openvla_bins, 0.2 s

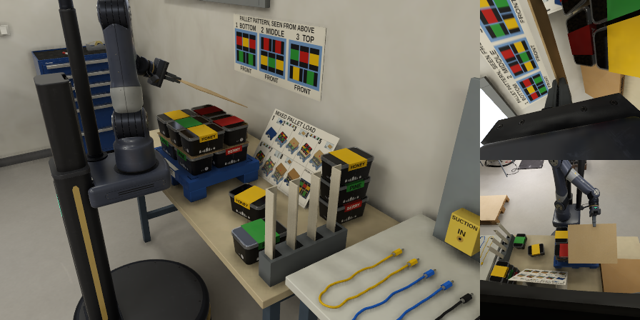R -271 -349 1703, 75 18 64, -36 92 17, 2. Base. Camera 841, -2 -90 -44

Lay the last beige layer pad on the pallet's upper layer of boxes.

128 128 126 128 128 128 0 113 96 128
